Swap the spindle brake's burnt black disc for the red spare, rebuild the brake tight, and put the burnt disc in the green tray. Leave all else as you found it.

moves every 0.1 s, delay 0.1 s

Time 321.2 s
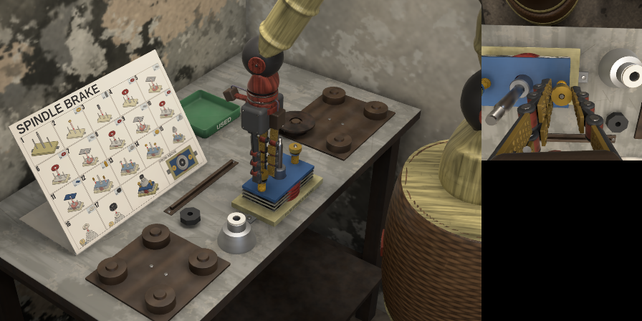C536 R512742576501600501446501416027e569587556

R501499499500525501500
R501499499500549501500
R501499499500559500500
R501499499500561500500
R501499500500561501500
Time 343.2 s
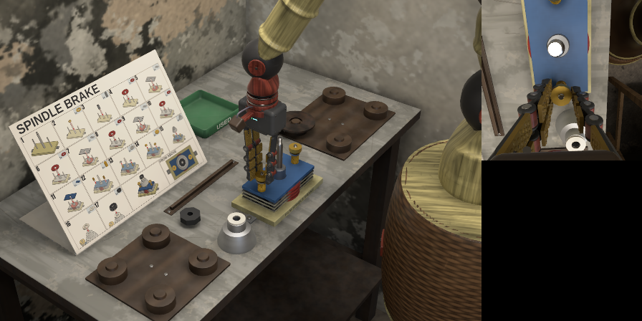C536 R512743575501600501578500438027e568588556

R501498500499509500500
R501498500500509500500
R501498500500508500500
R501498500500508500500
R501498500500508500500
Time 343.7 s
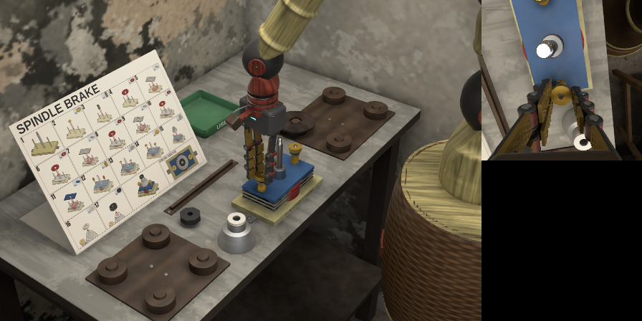C536 R512743575501600500570500428027e568588556

R501498500500508500500
R501498500500513500500
R501498500500518500500
R502498500500520500500
R502498500500521500500
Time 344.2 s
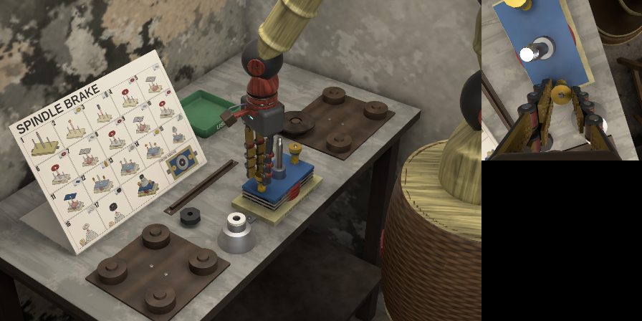C536 R511743575500600500552500414027e568588556

R503498500500521500500
R503498500500520500500
R503498500500516500500
R501498500500493500500
hold
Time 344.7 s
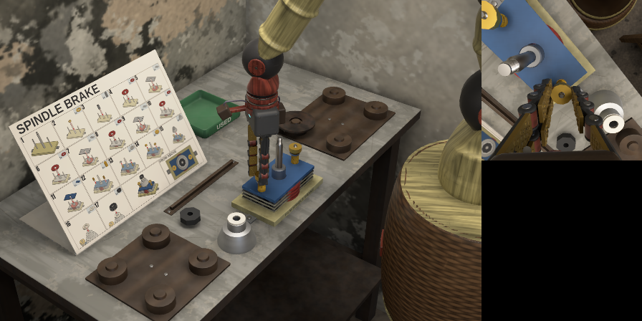C536 R511743575500600500525500403026e568588556

hold
hold
hold
R501498500500499500514
hold
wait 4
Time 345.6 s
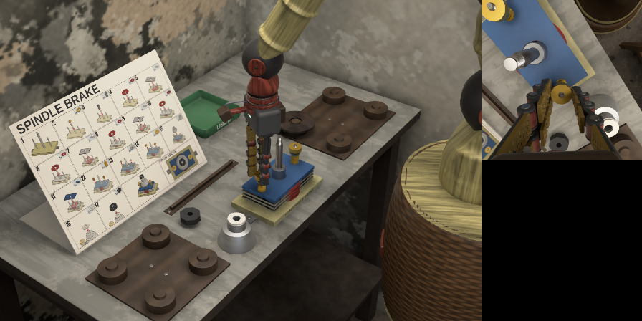C536 R511743575500600500534500406031e568588556

hold
hold
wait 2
R502493500
R502486500
R501476501
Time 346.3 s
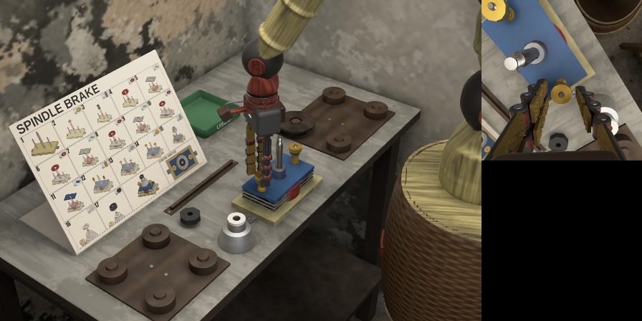C536 R511742575500600500534500406040e569587556

R502469502
R505466505
R508468509500498500500
R508476511500489499500
R508485510500478499500
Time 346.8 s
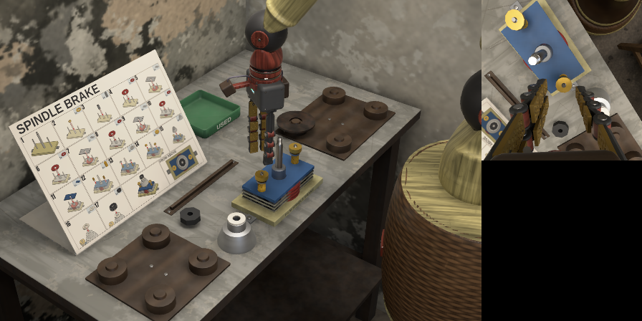C536 R513728577499600501535501406040e579580553

R508490510500465499500
R510491511500456500500
R512491513500451500500
R513492516500449500500
R514493518500448499500
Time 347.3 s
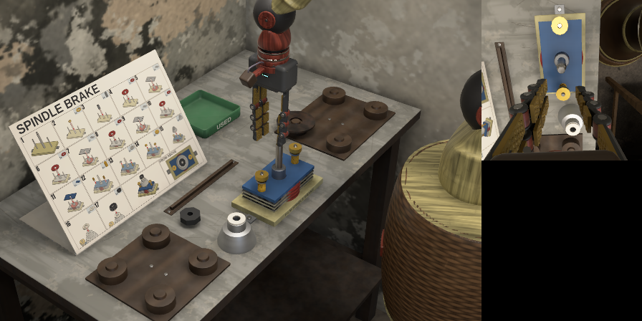C536 R517722583500600500585500448040e585578554

R515494519500447499500
R515495519500447500500
R515496518500448500500
R514498515501448500500
R512500513501449500500
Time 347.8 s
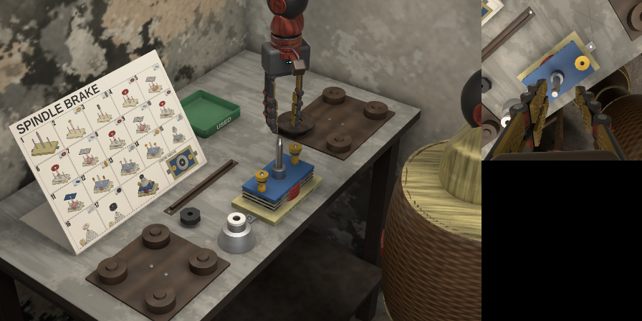C536 R524720593500600499592500540040e588577556

R509501511501454500500
R508503509501462500500
R509511510501476500500
R511520512500488499500
R508529509
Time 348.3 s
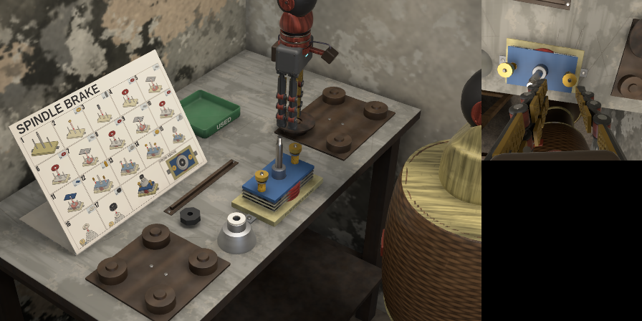C536 R529722600500600500540500592040e589578559

R505532505
R502526501
R501516499
R501506499501500501500
hold
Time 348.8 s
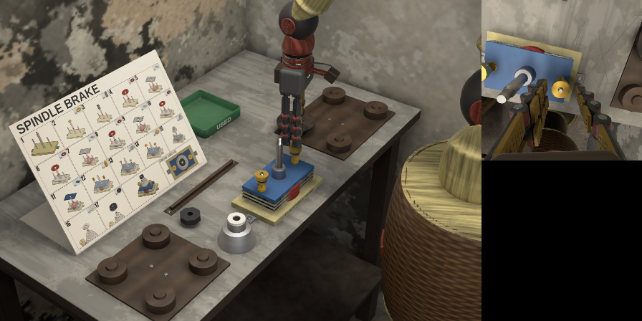C536 R531736603501600500537500593040e581583565

hold
hold
hold
hold
R501504499
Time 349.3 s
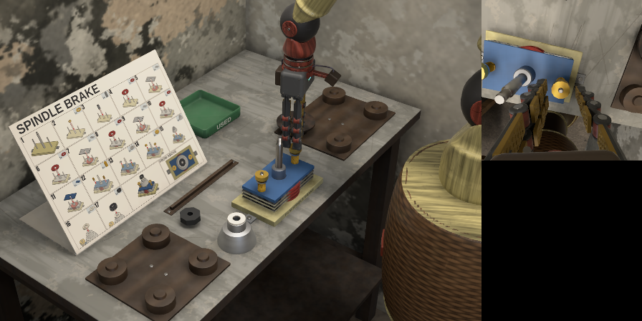C536 R531737602501600500537500593040e581584566

R501510498
R501513498
R501511499
R502506499
R502502499
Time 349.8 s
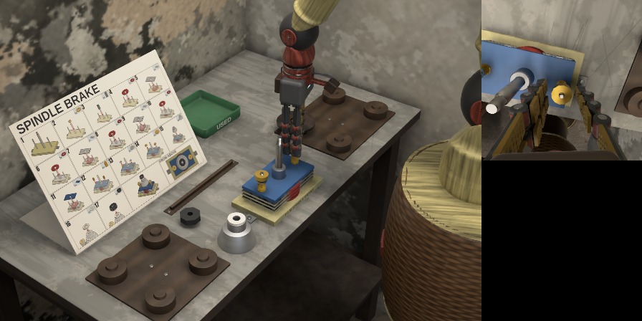C536 R531742602501600500537500593040e578586568

hold
R501498499500501500477
hold
hold
R501499500
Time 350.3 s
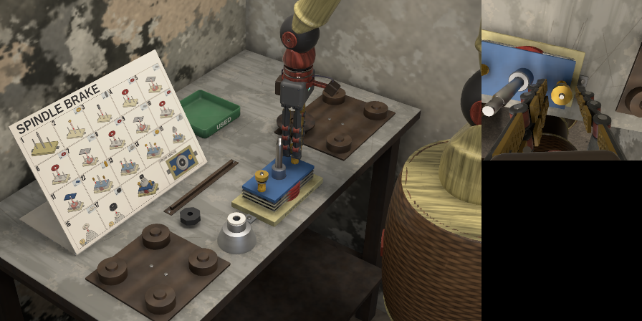C536 R531743602501600500538500593040e578586568

hold
hold
hold
hold
hold
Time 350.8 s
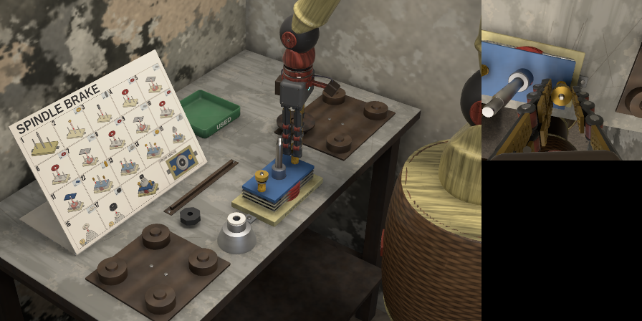C536 R531743602501600500537500593027e578586568

hold
hold
hold
R501498499500508500500
R501498499500517500500
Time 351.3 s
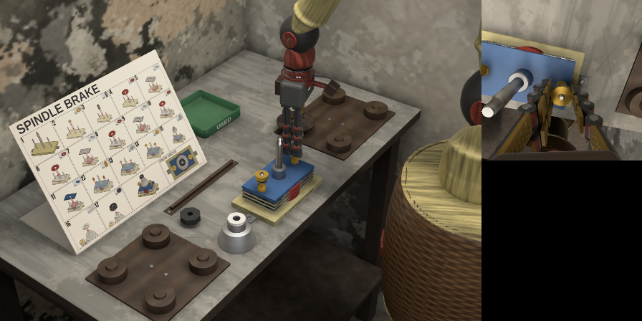C536 R531743602501600500537500593027e578586568

R501498499500521500500
R501498499500521500500
R501498499500498500500
R501498499500490500500
hold
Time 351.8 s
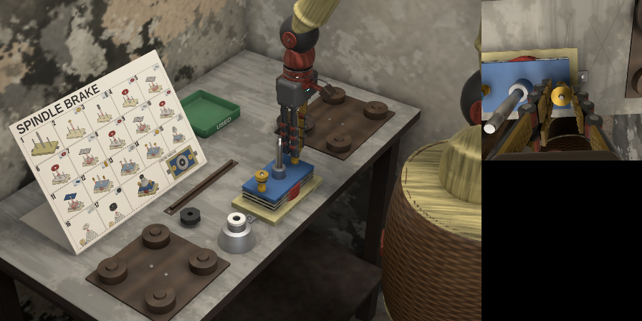C536 R531743602501600500557500582027e578586568

hold
hold
R501498499500499500514
hold
hold
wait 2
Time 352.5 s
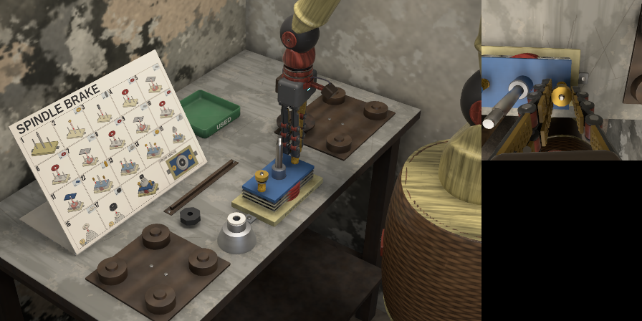C536 R531743602500600500553500585028e578586568

R501498499
hold
hold
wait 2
R501492500
R501485500
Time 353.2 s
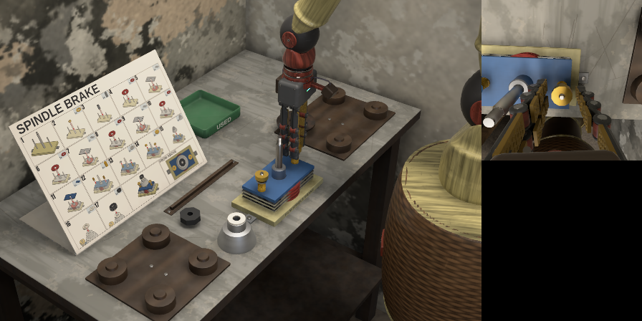C536 R531743602501600500553500585041e578586568

R501475499
R501467499
R500462498
R499462496500500499512
R494467491
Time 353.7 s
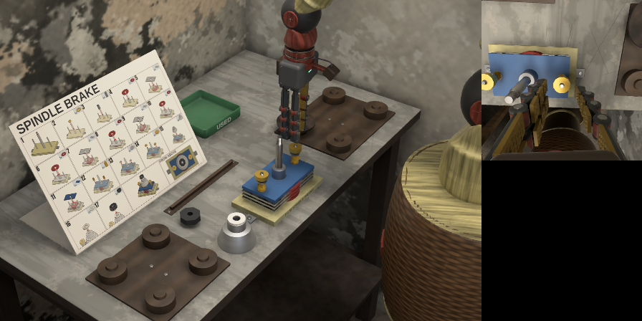C536 R531730602500600500553500585041e586580562

R490473484500497500500
R487483478500485500500
R484493473500471500500
R478502465499464500500
R473507458499462500500
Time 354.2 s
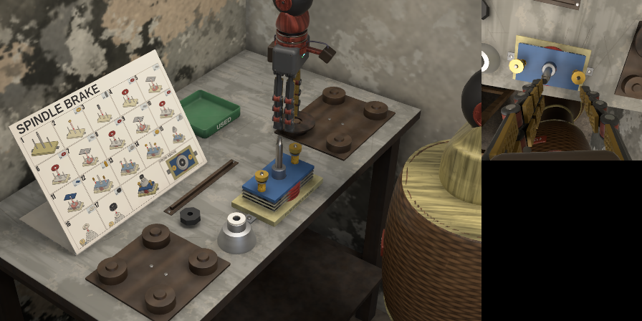C536 R525718593501600501533499594053e590576555

R471510453499461500500
R471511452499461500500
R471511452499462501500
R472512454499462501500
R476512459499461501500
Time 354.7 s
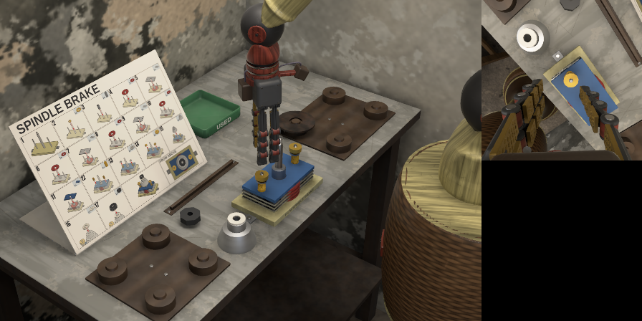C536 R510724568502600501463499593053e580579549

R480514466499462500500
R484518474498473500500
R487523480498486501500
R492531487499495501500
R496535492
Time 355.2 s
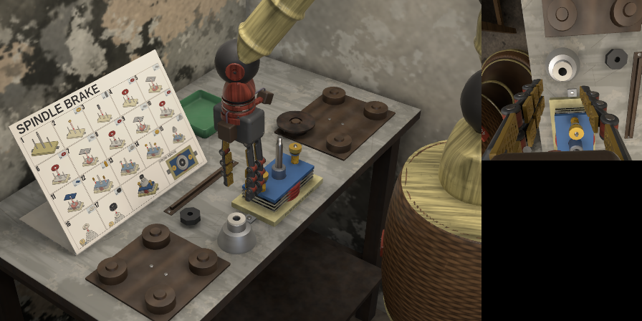C536 R500733551502600501420501560053e567585544

R500529497
R501517500
R502506502
R502501502
R502499501
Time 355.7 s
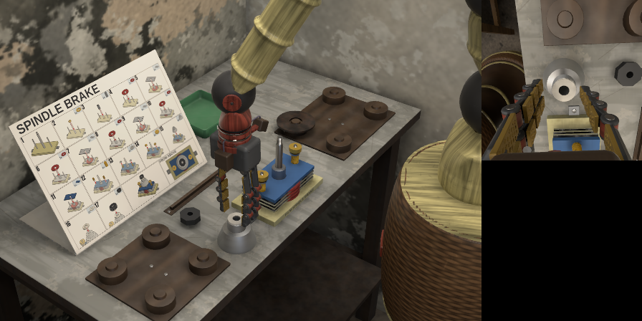C536 R498746548501600501419501559053e559591544

hold
hold
R501502501
R501506501
R501512501
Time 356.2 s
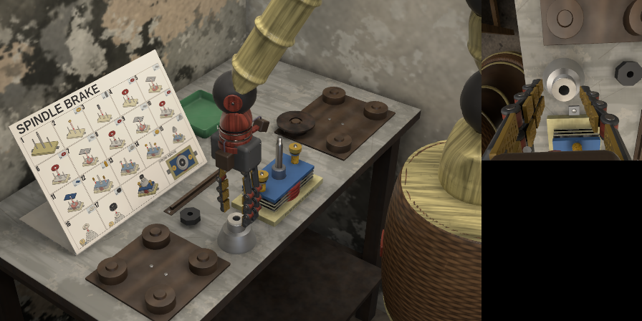C536 R499747548501600501419501559053e559592544

R501515501
R501513502
R501508502
R501503501
R502500500500500501500
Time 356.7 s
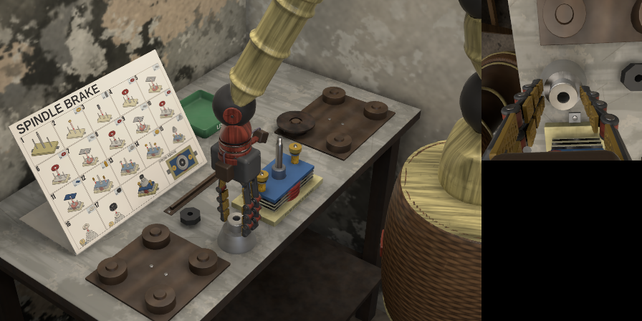C536 R498754549501600501419501559053e554596544

hold
R501498501500500500477
hold
hold
hold
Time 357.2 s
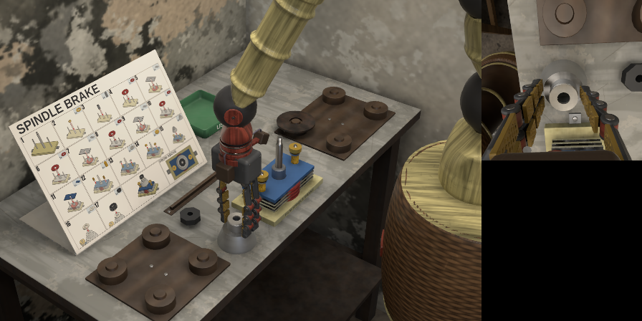C536 R498754549501600501419500559053e554596544

hold
hold
hold
hold
hold
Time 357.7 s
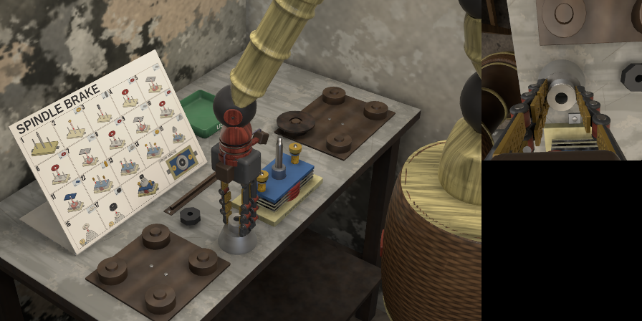C536 R498754549501600501419500559039e554596544

hold
hold
hold
R502493500
R502487500
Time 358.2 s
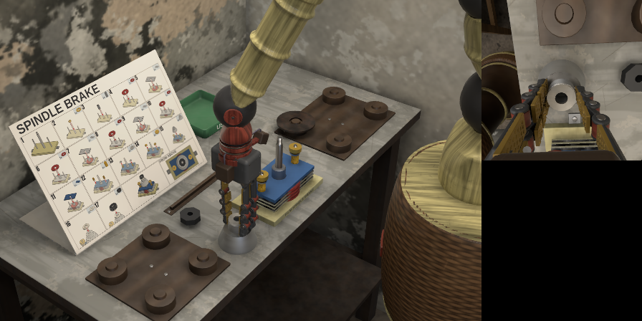C536 R498754549501600501419500559038e554596544

R500476501
R500468501
R500462501
R501461500
R501462501
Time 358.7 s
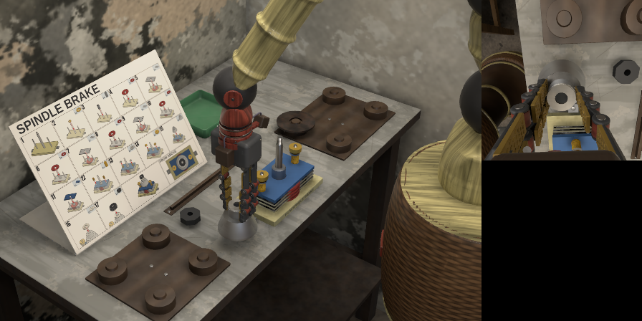C536 R499742549501600501419500559038e562589544

R501463502
R504465507
R508467513
R514469521
R519472529
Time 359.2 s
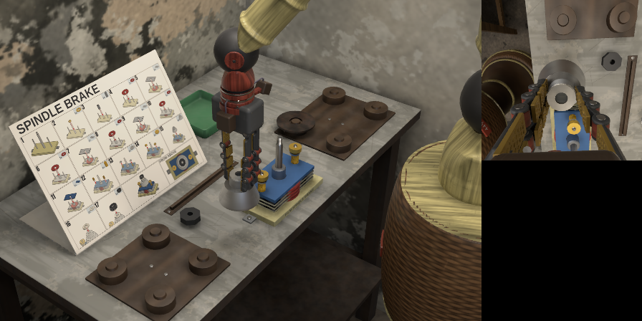C536 R500724551501600501420500559038e574581544

R523476537
R525480542500500500500
R527482544
R527483543
R526485541
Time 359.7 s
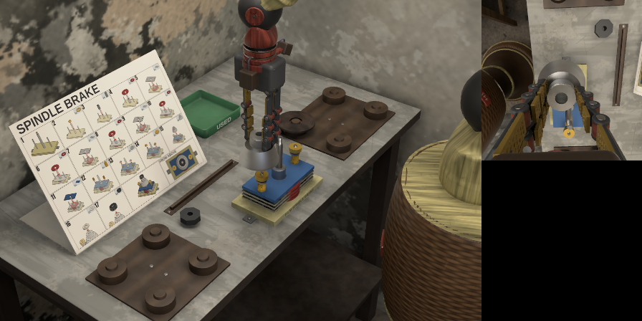C536 R511713571501600499419501559038e587575548

R523489537
R517495528
R512502519
R506505510
R502504503
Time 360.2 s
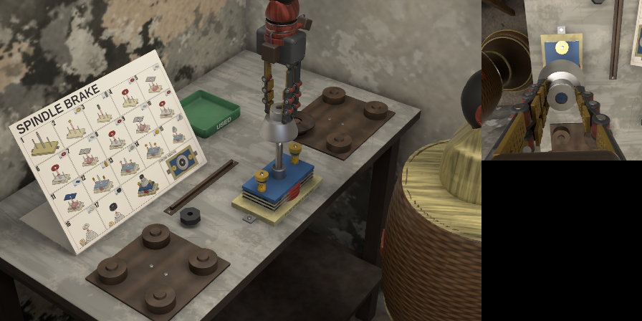C536 R521710589501600500420501559038e592574552

R501502499
R501501499
hold
R501498500
hold
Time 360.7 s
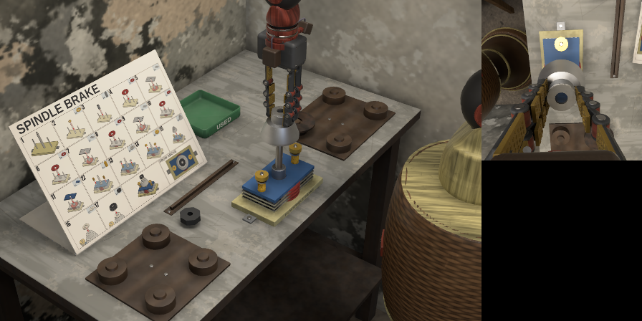C536 R521713589501600500419501559038e592575552

hold
R501498500
R501500500
R501502500
R501503500
R501503500
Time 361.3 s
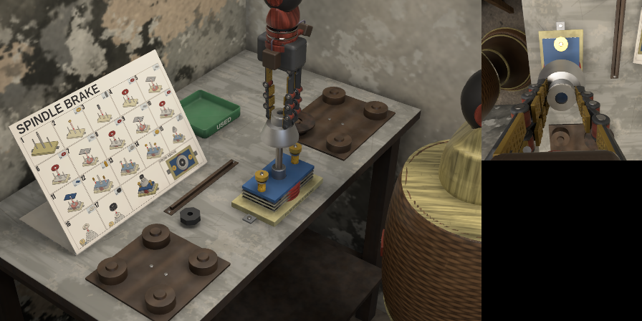C536 R521714589501600500419501559038e590575553

R502503500
R502503500
R501503500
R501503500
R501503500
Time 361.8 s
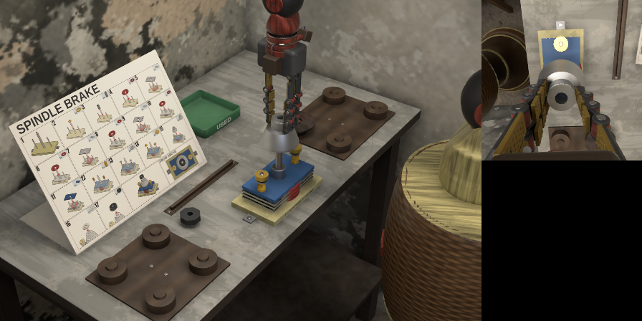C536 R521717589501600500419501559038e589576554

R501503500
R501503500
R501503499
R501503499
R501502500
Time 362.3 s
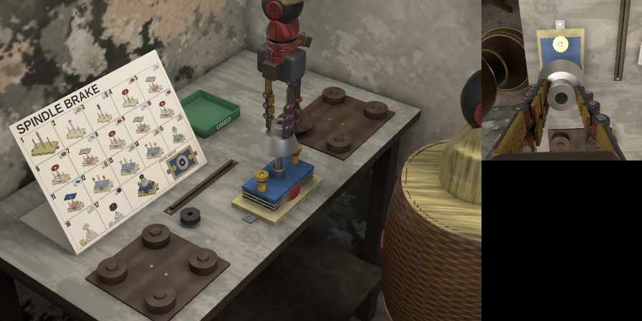C536 R521721589501600500420501559038e587577555

R502502500
R502503500
R501503499
R501503499
R501503500
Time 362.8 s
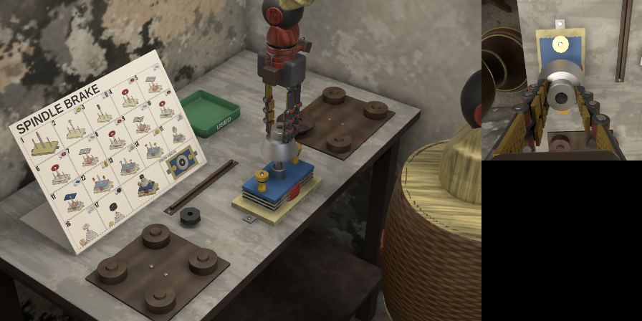C536 R521723589501600500420500559038e586578555

R501503500
R501503500
R501503500
R501503500
R501503500
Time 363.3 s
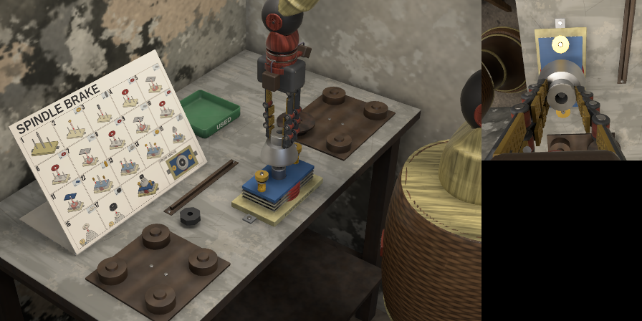C536 R521727589501600500419501559038e584579556

R501502500
R501502500
R501503499
R502503499
R501503500
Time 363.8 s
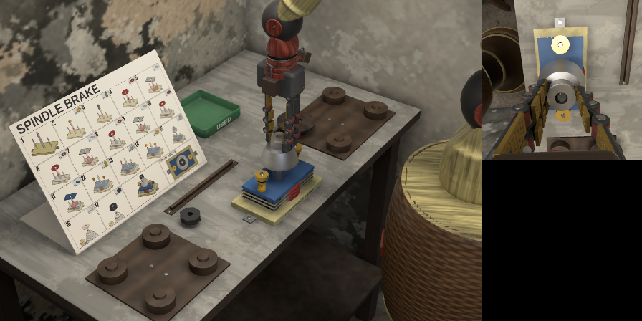C536 R521730589501600500419501559038e582580557

R501503500
R501503500
R501503500
R501503500
R501502500
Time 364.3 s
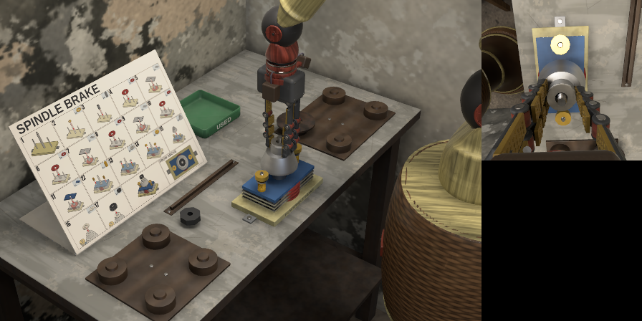C536 R521733589501600500419501559038e580582559

R501501500
hold
R501499499
hold
hold
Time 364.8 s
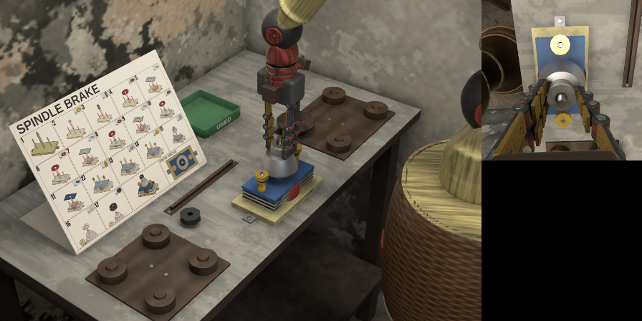C536 R521734589501600500420501559038e579582559

R501500500500500500514
R501499500
hold
hold
hold
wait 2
